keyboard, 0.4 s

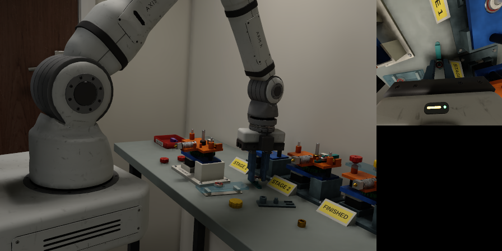R 193 323 987, -1 100 -1, 98 1 22, 21. Base. Camera 349, 1 20 98, 100 -5 0

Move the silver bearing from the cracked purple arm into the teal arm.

> f10 x21
